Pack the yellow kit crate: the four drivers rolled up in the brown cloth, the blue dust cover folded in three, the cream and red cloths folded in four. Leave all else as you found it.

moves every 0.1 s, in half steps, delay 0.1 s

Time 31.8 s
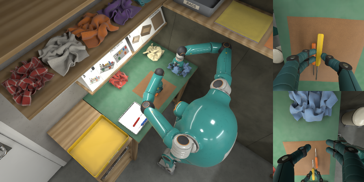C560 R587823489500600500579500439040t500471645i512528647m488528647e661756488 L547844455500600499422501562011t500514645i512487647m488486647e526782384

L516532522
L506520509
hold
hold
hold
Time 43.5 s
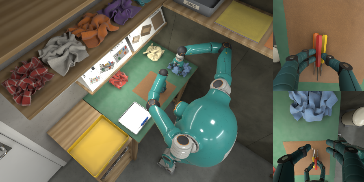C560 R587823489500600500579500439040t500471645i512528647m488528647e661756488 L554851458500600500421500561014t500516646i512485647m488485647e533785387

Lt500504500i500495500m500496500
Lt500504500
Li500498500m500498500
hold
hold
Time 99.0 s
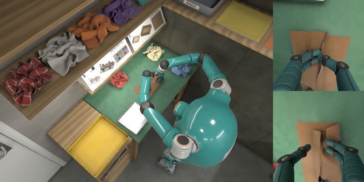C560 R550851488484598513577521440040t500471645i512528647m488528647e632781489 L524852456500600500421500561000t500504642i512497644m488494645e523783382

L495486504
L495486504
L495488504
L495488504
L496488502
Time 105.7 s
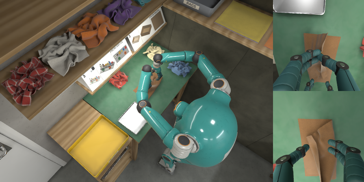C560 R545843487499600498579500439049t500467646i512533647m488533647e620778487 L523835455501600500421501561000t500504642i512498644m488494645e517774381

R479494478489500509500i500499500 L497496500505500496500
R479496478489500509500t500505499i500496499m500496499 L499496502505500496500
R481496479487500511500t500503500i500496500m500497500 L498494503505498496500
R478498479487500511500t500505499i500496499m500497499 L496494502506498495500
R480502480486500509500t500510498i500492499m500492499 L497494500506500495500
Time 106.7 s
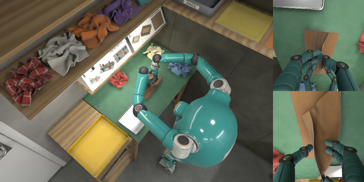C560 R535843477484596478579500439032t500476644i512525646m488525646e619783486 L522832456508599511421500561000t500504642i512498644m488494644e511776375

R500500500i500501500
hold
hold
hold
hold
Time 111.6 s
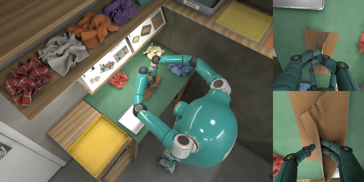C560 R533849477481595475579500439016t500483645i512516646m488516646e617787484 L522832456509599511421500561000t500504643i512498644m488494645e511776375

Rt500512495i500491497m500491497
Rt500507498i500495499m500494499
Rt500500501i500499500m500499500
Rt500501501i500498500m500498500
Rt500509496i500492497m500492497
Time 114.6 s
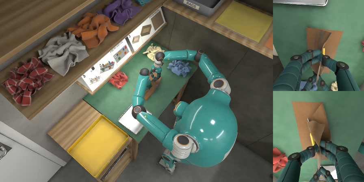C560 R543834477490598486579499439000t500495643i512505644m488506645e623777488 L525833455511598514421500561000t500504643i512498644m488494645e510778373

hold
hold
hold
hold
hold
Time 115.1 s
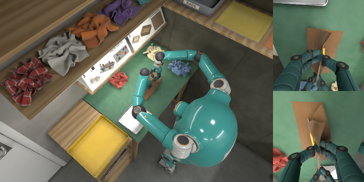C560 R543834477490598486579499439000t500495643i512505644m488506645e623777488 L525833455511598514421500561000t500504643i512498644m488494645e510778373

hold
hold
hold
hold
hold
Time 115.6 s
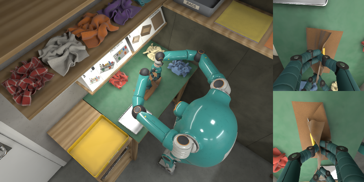C560 R543834477490598486579499439000t500495643i512505644m488506645e623777488 L525833455511598514421500561000t500504643i512498644m488494645e510778373

hold
hold
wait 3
R496502502 L498502503
R491506506 L494506505
R489510509498500499500 L489510509502500501500
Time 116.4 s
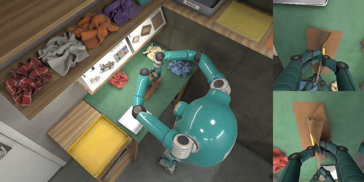C560 R543834478490598486579499439000t500495643i512505644m488506645e623777488 L525833455511598514421500561000t500504643i512498644m488494645e510778373

R485512511498500496500 L485514511
R483514513498500496500 L485516511500500503500
R485516511498500496500 L485516511502500504500
R485516511 L486516512
R485516511497498498500 L486518512502498501500
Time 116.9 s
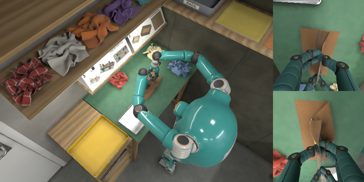C560 R539837481493598484579496439000t500495643i512505644m488506645e617779487 L521837458509598515421498561000t500504643i512498644m488494645e512779375

R485516511497498498500 L487518511
R486518509498500496500 L486520509502500504500
R486520509498500496500 L487520511
R489522509498500496500 L489520509
R489522509498500496500 L490522507502500501500
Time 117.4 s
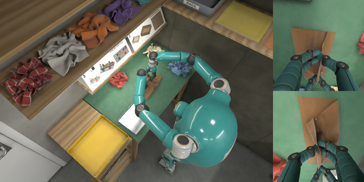C560 R535842483496598481579492440000t500495643i512505644m488507645e611781484 L518842461507598516421495561000t500504643i512498644m488494645e515780377

R489520509498500496500 L490522507503500502500
R491522506498500496500 L491522506
R495524504 L494524505500498503500
R496526505498500499500 L498526503
R498524503 L499524502502500501500
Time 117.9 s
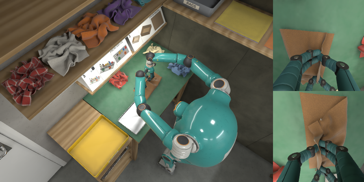C560 R532848485499598479579487440000t500495643i512505644m488506645e605783481 L515848463505598517421493561000t500504643i512498644m488494645e518782379

R497520500 L496518502
R499514502 L497514500
R500508500 L500508500
hold
hold
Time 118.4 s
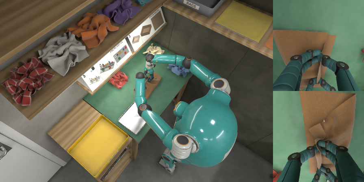C560 R532853486500598478579487440000t500495643i512505644m488506645e603785479 L515853463505598518421493561000t500504643i512498644m488494645e519784379

hold
hold
hold
R502502497496498495500 L504502498498500496500
R507502493494498491500 L509504494496500495500
R510502490494500491500 L510502493496502495500
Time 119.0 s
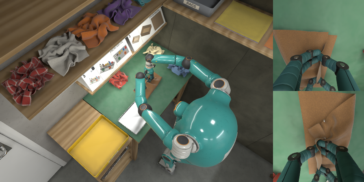C560 R532853485502597477579484441000t500495643i512505644m488506645e602785479 L515853463506598517421495561000t500504643i512498644m488494645e520784379

R511500491495500494500 L511500491496502495500
R511500491495498494500 L513500492496500495500
R511500491493498493500 L513500492496500495500
R511500491495500494500 L511500491496500495500
R511500491496500495500 L510500490496500495500
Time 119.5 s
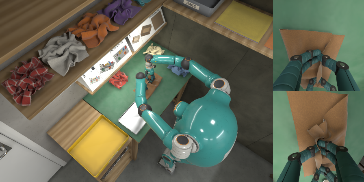C560 R536853483509595471578475443000t500495643i512505644m488506645e601785478 L519853460511598514421500561000t500504643i512498644m488494645e519785379

R511502491496500495500 L511500491496502495500
R511502491496498495500 L511500491495502496500
R511500491496498495500 L511500491497500498500
R511500491496500495500 L511500491498500496500
R511500491496500495500 L509500491498500496500
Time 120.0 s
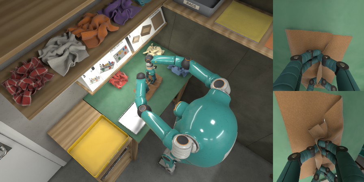C560 R539853480513594468577470444000t500495643i512505644m488506645e601786478 L522854458515598511421505562000t500504643i512498644m488494645e519786378

R511500491 L511500491498500496500
R513502492498500496500 L511500491497500498500
R512502494498500496500 L511500491497500498500
R508502496497500498500
hold
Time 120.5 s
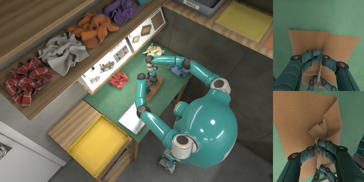C560 R542853478517593466576466445000t500495642i512505644m488506645e603786478 L525853455517598508422509561000t500504643i512498644m488494645e517786377

hold
hold
hold
hold
hold
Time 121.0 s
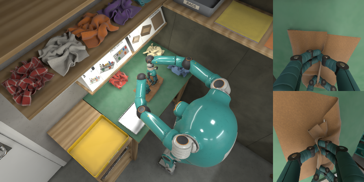C560 R542853478517592465576466445000t500495642i512505644m488506645e603786478 L525853455517598508422509561000t500504643i512498644m488494645e517787377

hold
hold
hold
hold
hold
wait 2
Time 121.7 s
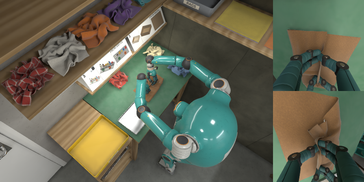C560 R542853478517592465576466445000t500495642i512505644m488506645e603786478 L525853456517598508422509561000t500504643i512498644m488494645e517786377

hold
hold
hold
hold
hold
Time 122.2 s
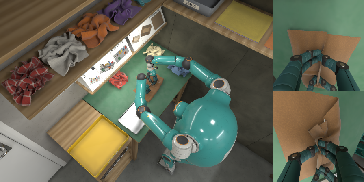C560 R542853478517592465576466445000t500495642i512505644m488506645e603786478 L525853455517598508422509561000t500504643i512498644m488494645e517786377

hold
hold
hold
hold
hold
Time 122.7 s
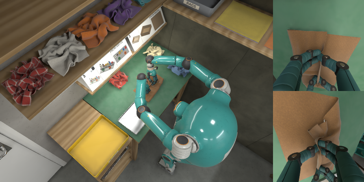C560 R542853478517592465576466445000t500495642i512505644m488506645e603786478 L525853455517598508422509561000t500504643i512498644m488494645e517786377

hold
hold
R496500502506500505500t500513494i500490496m500489495 L499500502
R492498504515500511500t500505498i500497499m500496498 L495500504
R491498506516500512500t500493502i500506502m500505501 L493498507
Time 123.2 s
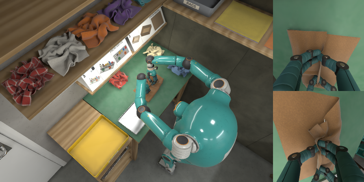C560 R541853478515594469577469444000t500495643i512505644m488506645e604786479 L524853456517598508422509561000t500504643i512498644m488494645e517786377

R492498504513502512500t500489503i500509502m500508502 L493500507
R495500504509502509500t500487503i500510502m500509502 L496500502
R499500502t500492502m500506501
Rt500497500i500503500 L498500499
Ri500501500m500502500
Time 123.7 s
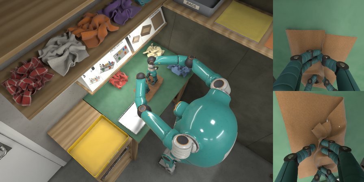C560 R540853479507597477578480441014t500483646i512515647m488514647e608785481 L523853457517598508422509561000t500504643i512498644m488494645e518786378

Rm500502500
hold
hold
hold
Rm500502501
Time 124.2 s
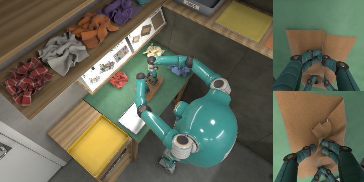C560 R540853479508597477578480441014t500484645i512515646m488515646e608785481 L523853457517598508422509561000t500504643i512498644m488494645e518786378

R502500501
R505500506503500500500
R507502510506500502500
R508502513506500502500
R509502511506500502500
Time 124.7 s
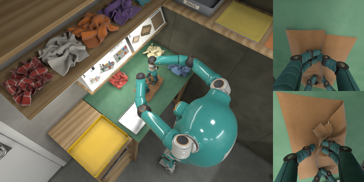C560 R541853481507598479578482441015t500484645i512515646m488516647e609785482 L523853457517598508422509561000t500504643i512498644m488494645e518786378

R509502511506498502500
R509502511506498502500
R509502511506500502500m500500501
R509502514506500502500
R508502513506500502500
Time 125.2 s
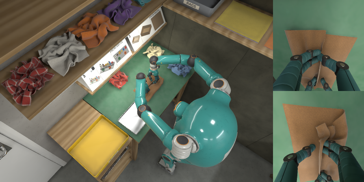C560 R543853484505599485579486440015t500484645i512515646m488515647e613784484 L523853457517598508422509561000t500504643i512498644m488494645e518786378

R507500510506500502500m500501500
R509500511506500502500
R508500513506500502500
R508500513506500502500m500500499
R507500510508500503500
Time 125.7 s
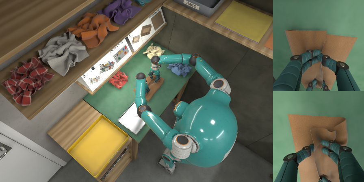C560 R546854488504599490579491439015t500484645i512515646m488516647e616784485 L523853457517598508422509561000t500504643i512498644m488494645e518786378

R507500510508500503500
R509500511506500502500
R509500511506500502500
R509500511506500502500
R507500510506500502500
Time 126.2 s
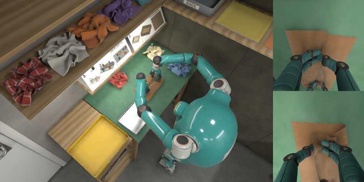C560 R548854491501600497579497439015t500484645i512515646m488515646e620783486 L523853457517598508422509561000t500504643i512498644m488494645e518786378

R506500509506500502500
hold
hold
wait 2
R496502505
R494502508t500508497i500494498m500495498
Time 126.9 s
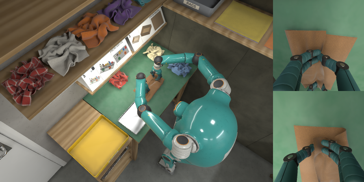C560 R549854492501600500579499439015t500484645i512515646m488515646e622782487 L523853457517598508422509561000t500504643i512498644m488494645e518786378

R494502508t500515494i500488496m500489496
R494502508500500503500t500520490i500484493m500485494
Rt500515493i500487495m500487496
R500500503t500511495i500490496m500491497
hold
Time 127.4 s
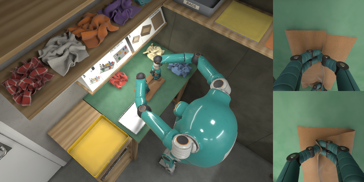C560 R547854494499600500579501439000t500495641i512507644m488507643e621783487 L523853457517598508422509561000t500504643i512498644m488494645e518786378

Ri500490496m500491496
Rt500511495i500489496m500490496
hold
Rt500512494
Ri500488495m500489496
hold
Rt500513493m500489495
R500500500500500497500m500489495
R504496501496502495500 L503498500497502498500
R506490502494502491500 L504494498494502498500
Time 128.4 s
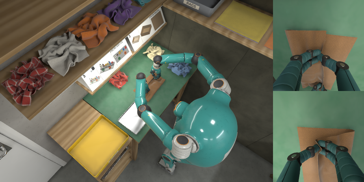C560 R548854494501600499579499439000t500495642i512506645m488506645e620782486 L523853456518598508422509562000t500504643i512498644m488494645e518786378

R509488501493500490500 L507492497491502499500
R510490500491498489500 L508494496490502497500
R513494499489500487500 L508496496490500497500
R513494499491500486500 L506496495491500499500
R514498498492500487500 L506498495492502497500
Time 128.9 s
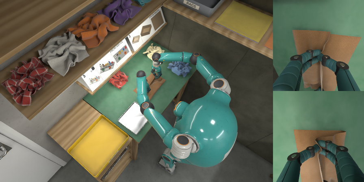C560 R551851494511599491578486439000t500495642i512506645m488506645e617781486 L525852455520598500423516561000t500504643i512498644m488494645e523783382

R514500498493500490500 L506500495492502497500
R515502496493500493500 L506502495492500497500
R515502496493500493500 L505502496492500497500
R515504496494500491500 L505502496494500498500
R514506498496500492500 L504502495494500498500
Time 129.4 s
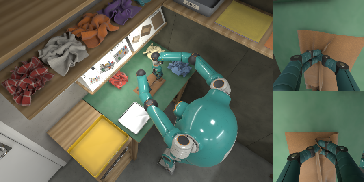C560 R555851493520597484577475441000t500495642i512506645m488506645e615782485 L527852454523597493424522561000t500504643i512498644m488494645e529782386

R508504499
hold
hold
hold
R500500503502502504500t500512494i500489495m500490495 L497500500500500503500t500487493i500507496m500511495
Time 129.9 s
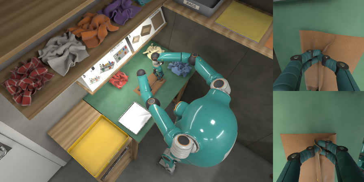C560 R556852492522596483576472441000t500495642i512506645m488506645e614782485 L528852454524597491424524560000t500504643i512498644m488494645e532781388

R499500504505502506500t500504498i500496498m500497498 L496500502503500507500t500496498i500501499m500504498
R498498503505500506500t500495502i500503501m500504501 L494500501503500510500t500505502i500493502m500497501
R496498505505500506500t500490503i500508502m500508502 L494498501503500510500t500510503i500489503m500493502
R494498505505500506500t500489504i500509502m500509502 L494498505503500510500t500512503i500488503m500492502
R493500503505500506500t500490502i500508501 L495498506504500508500i500493502m500493501
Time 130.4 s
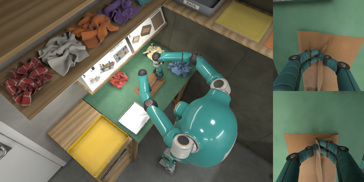C560 R555852493517598487577478440004t500489644i512510646m488510646e617781486 L526852454517598493423518561002t500510645i512491646m488490646e528781386

R492500504507500510500t500495501 L494498508505500511500i500495500m500495500
R491498506509500511500t500497500i500503500m500503500 L491500506506498512500t500503500i500496500m500496500
R491498506509500511500 L491498506506498512500i500497500
R489498505509500511500t500498500i500503500m500503500 L490500507506500512500t500503500i500497500m500497500
R489498505507500510500i500502500 L490500510506500512500
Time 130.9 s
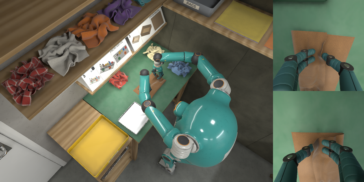C560 R553851494508600494578490439018t500482646i512517647m488517647e620781487 L524851456507600498421507561017t500518646i512483647m488483647e525781384

R490498507507500510500t500498500i500503500m500503500 L490498510506500512500t500503500i500497500m500497500
R490500507507500510500 L490498507506500512500m500498500e492506494
R491500506509500511500t500497500i500503500m500503500 L490498507506500512500t500503500i500496500m500497500
R491496506507500510500 L490498507507500510500
R491492506506500509500t500496500i500503500m500503500 L490492507507500510500t500503500i500497500m500496500
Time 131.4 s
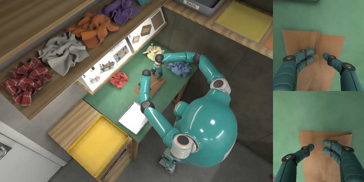C560 R550851496498600502579502439025t500479646i512520647m488520647e623781488 L521851459496600504421494561025t500522646i512480647m488480647e523782383

R490492503506500509500 L491492506506500509500i500498500m500497500
R492490501505500506500t500497500i500504500m500503500 L494490505505500506500t500503500i500497500m500497500
R494488501504500505500i500503500 L494488505504500505500m500498500
R493488500504500505500t500497500i500503500m500503500 L495488504504500505500t500503500i500497500m500497500
R494488498504500505500 L498488503504500505500
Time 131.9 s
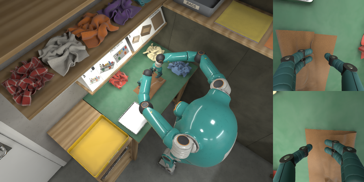C560 R547848497492599507578511439032t500475646i512524647m488524647e625780488 L519848461489599509422486561032t500525646i512476647m488476647e521781382

R496488499504500505500m500502500 L496488502504500505500
R497492500
hold
L500500500
hold
R498500499
R495500494498500499500
